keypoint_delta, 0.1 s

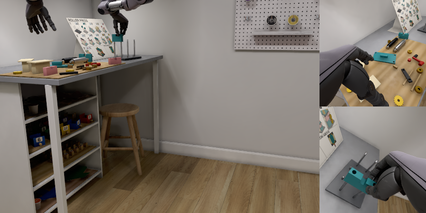R -256 32 2048, -1 100 4, 56 -3 83, 11, tips 15 33 124, 22 59 126, 5 60 125, -12 43 55, -28 40 50. L -493 -5 1422, 33 91 26, 66 -3 -75, 96, tips 15 12 123, 26 -105 124, 5 -106 125, -16 -106 122, -40 -102 103. Base. Camera 998, 0 24 97, 100 1 0

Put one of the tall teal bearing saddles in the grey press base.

R500506500506500509494500491t502521492i499487495m500490496r500499501l500499501 L500500500 B500500500
